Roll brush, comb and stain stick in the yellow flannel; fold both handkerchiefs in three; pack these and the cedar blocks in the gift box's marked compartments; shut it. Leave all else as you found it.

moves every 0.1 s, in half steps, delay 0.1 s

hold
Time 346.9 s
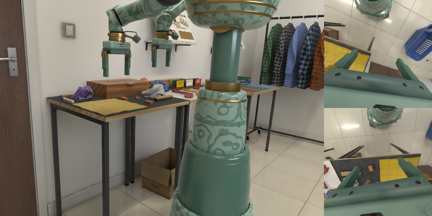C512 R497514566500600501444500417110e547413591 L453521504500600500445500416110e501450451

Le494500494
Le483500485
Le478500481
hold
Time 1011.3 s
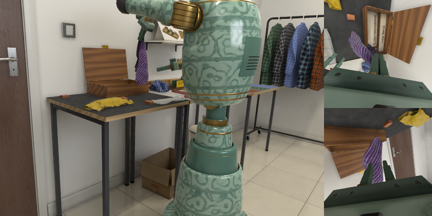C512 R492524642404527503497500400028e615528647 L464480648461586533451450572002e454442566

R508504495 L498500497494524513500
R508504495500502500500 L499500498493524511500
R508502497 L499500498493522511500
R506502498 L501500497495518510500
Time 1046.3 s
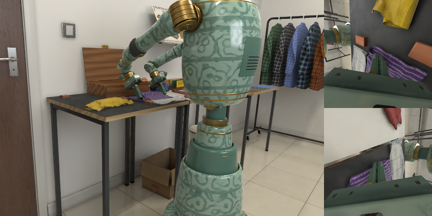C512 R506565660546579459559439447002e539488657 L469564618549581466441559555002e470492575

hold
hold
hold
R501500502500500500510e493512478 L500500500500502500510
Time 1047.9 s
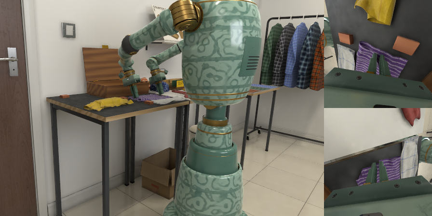C512 R500565666527593477570464438008e547479669 L462564624529594484430532564008e461489567

R484478515520500521500 L480484517520500521500
R484470512519502519500 L482478516520498521500
R488468510516502518500 L484476515516498518500e477478479
R493478507510500512500 L489484509509500511500
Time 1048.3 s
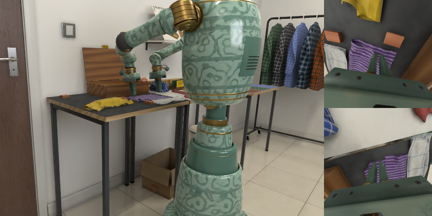C512 R496559669511599491573485434008e553472676 L458560628513599498426511566008e455486560

L498494504
hold
R502500499
R500500500500500500526 L500500500501500502520
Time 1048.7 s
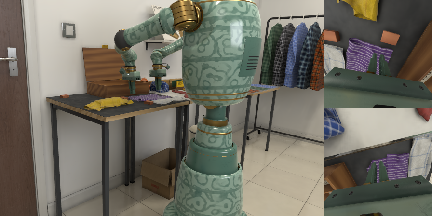C512 R495558670508600494574490434008e555470678 L457559629510599501426507567008e453484559

R486500509503500505500 L486500509502500506500
R472500515509500511500 L472500515501500513500
R466500517513500513500 L468500520503500517500
R467500516513500513500 L470500519502500515500
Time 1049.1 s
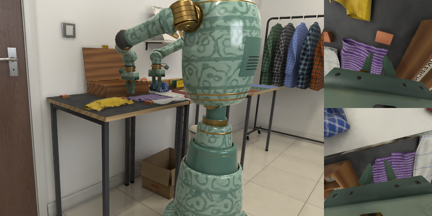C512 R491558672502600498574497433034e555470677 L453559631504600502426502567028e454484561

R480500510 L481498512501500509500
R495500503502500503500 L495498503
hold
hold
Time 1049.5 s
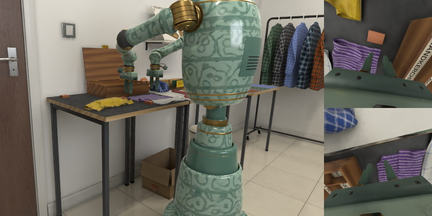C512 R487558674497600502574504433034e553470676 L449559633498600502426497567028e455484563

R499510498499500498500 L501508497
R499522498498500497500 L501518497499500498500
R498528497 L501522497
R499528498499500498500 L501520497499500498500
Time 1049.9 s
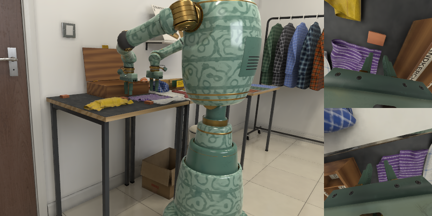C512 R487561674499600502574502433034e552472675 L449562633499600502425498567028e456485563

R500526500 L502520499
R502524499 L502518499
R502514499 L502510499
hold
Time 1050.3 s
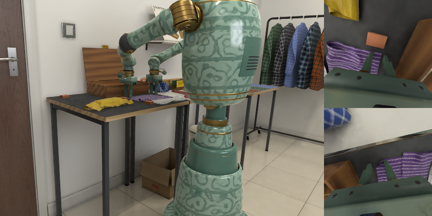C512 R487567674500600501574501433034e551477673 L449566633500600501425499567028e458488564

hold
L499500498
R500502500 L499502498
hold
R499502498 L502502499
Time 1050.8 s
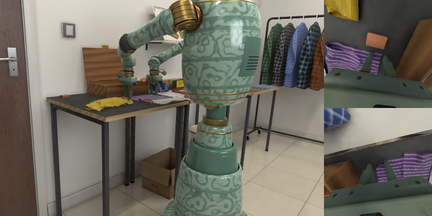C512 R487568674500600501574501433034e551477673 L449567633500600501425499567028e458488564

R500502500 L502504499
R502504499 L500504500
L500502500
hold
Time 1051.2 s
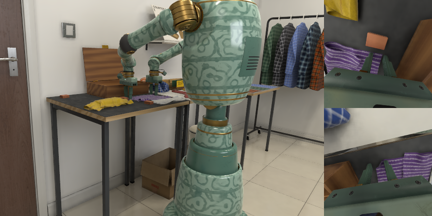C512 R487568674499600501574501433034e551478672 L449568633500600501425499567029e458488564

L500502500
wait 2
R500504500500500500497 L502502499500500500497
hold
R500504500501500502497 L500502500500500500497
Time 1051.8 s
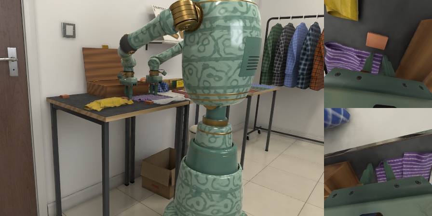C512 R487568674500600501574501433031e550478672 L450568633500600501425499567025e458488565

hold
R500502500500500500497 L500502500500500500497
hold
R500502500500500500497 L500504500500500500497
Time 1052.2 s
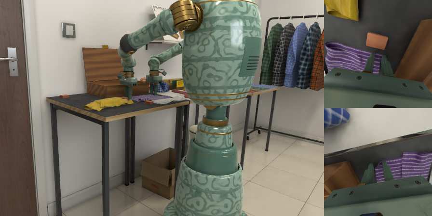C512 R487568674500600501575501433025e551478672 L449568633500600501425499567020e459489565

hold
R500504500501500502497 L500504500500500500497
hold
R500504500500500500497 L500504500501500502497
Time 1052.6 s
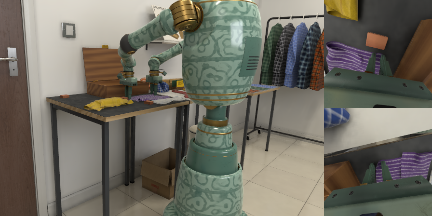C512 R487568674499600501575501433019e551478672 L449568633500600501425499566014e459489565

hold
R500502500500500500497 L500504500500500500497
hold
R501504502500500500497 L500504500500500500497
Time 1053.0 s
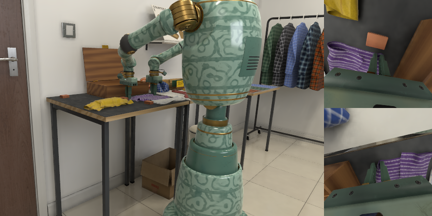C512 R487568673499600501575501433014e551478672 L449568633500600501425499566007e459489565

hold
R500502500500500500497
hold
R500504500500500500497
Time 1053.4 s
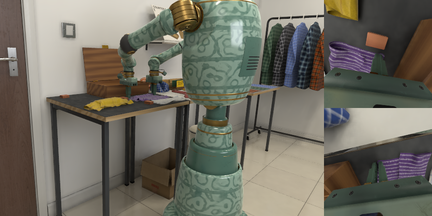C512 R487568673500600501575501433006e551478672 L449568633500600501425499566000e459489565

hold
R501502502
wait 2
R500504500501500502508
hold
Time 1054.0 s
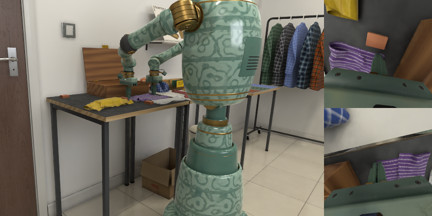C512 R487568674499600501575501433002e551478673 L449568633500600501425499566000e459489565

hold
R500502500
hold
hold
R500504500
hold
hold
hold
R500502500
hold
hold
R500504500
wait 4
R500502500
hold
hold
R500504500
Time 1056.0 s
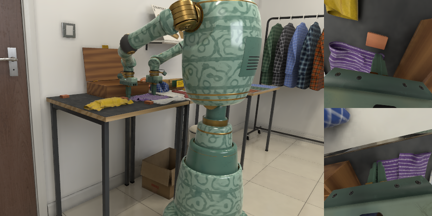C512 R487568674499600501575502433002e551478673 L449568633500600501425499566000e459489565

hold
hold
hold
R500502500
hold
hold
R501504502
hold
hold
hold
R500502500 L500506500
hold
R500504500 L502504499
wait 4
R500502500500500500504
hold
R500504500
hold
hold
hold
R501502502 L500496500
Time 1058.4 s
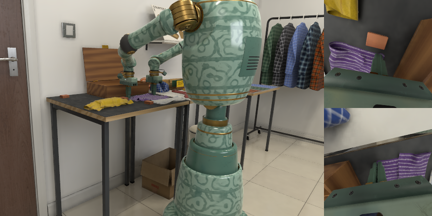C512 R487568674499600501575501433002e551478673 L449568633499600501425499566000e459489565

L500486500497502499500
R502500499 L498480501496502498500
R502500499 L499482506497500495500
L498488504
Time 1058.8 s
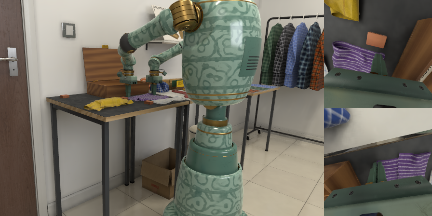C512 R487568674499600501575502433002e551478673 L449565633501600499426501567000e458487565

hold
hold
hold
R500498500 L498492504496500498528
L495486508495500496500
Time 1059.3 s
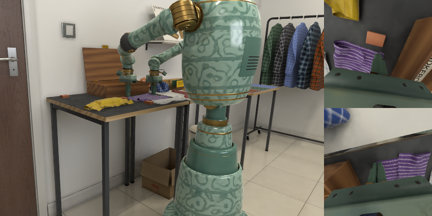C512 R487568674499600501575501433002e551478673 L449564634502600499426502567000e459487566

R502498499500502500500
R502498499
hold
hold
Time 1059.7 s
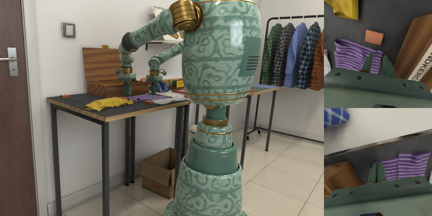C512 R487568674499600501574501433002e551477673 L448562635504600497426505567028e460486569

hold
hold
L498508504502500503500
L494518506505500504500
L498524504
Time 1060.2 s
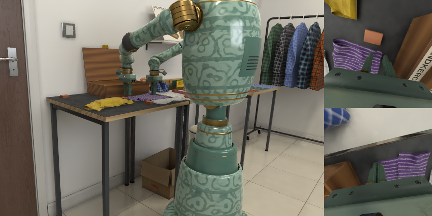C512 R487568674499600501574501433002e551477673 L448564635502600498426503567028e461486569

L499522503501500502500
L500512500
hold
hold
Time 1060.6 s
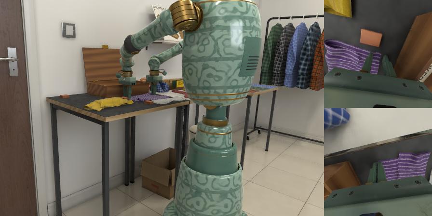C512 R487568674499600501574501433002e551477673 L448567636502600499426502567028e463489570

L500500500
L500502500
L502504499
hold
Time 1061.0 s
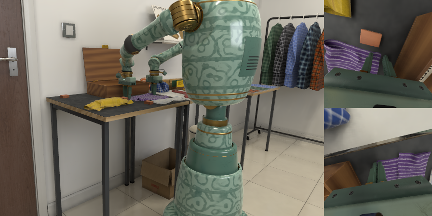C512 R487568674499600501574501433002e551477673 L447568636501600499426502567028e463489570

L502504499
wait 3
R502494499
R502488499499500498500
R503480498
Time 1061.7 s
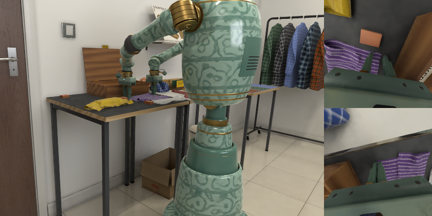C512 R487567673499600501574501433002e551477673 L447568636502600499426502567028e463489570

R506474494499500498500
R508474490494500499500
R509476487491500501500
R507478489492500503500
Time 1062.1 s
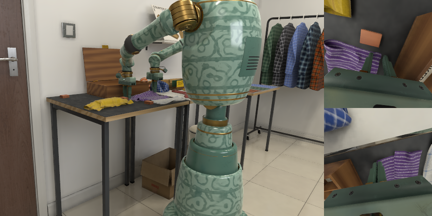C512 R488562672500600499574499433002e552474675 L447568636502600499426502567028e463489570

R506482491492500503500
R507486493494500502500
R506490494496500500500
hold
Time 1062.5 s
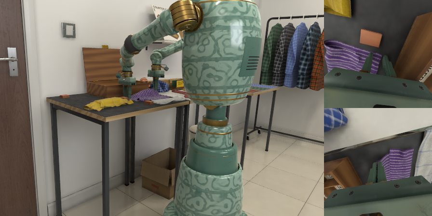C512 R490558670498600494574497433002e556472678 L447568636502600499426502567028e463489570

hold
hold
hold
L502504499500500500497
hold
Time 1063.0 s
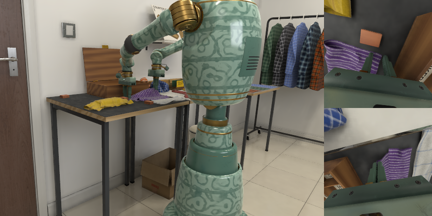C512 R490558670498600492574496433002e556472678 L447568636502600499426502567027e463489570

L502504499500500500497
hold
L500502500500500500497
hold
